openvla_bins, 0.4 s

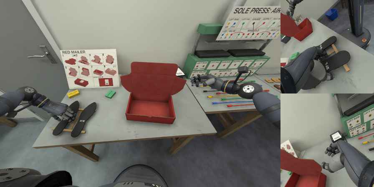R 318 -67 556, -88 13 46, 26 -67 69, 32, tips 15 24 124, 21 70 126, 4 70 126, -13 71 122, -27 73 109. L -461 164 573, -1 75 66, -99 -7 7, 64, tips 15 -8 124, 21 -86 125, 4 -86 125, -12 -87 122, -28 -89 109. Base. Head 6 46. Camera 545, 0 -70 -72

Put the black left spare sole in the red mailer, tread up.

128 128 128 128 128 128 84 128 128 128 128 128 128 128 128 128 128 128 128 128 128 128 128 128 128 128 128 128 108 128 118 128 128 138 128 128 138 128 128 138 128 128 136 128 128 128 128 128 128
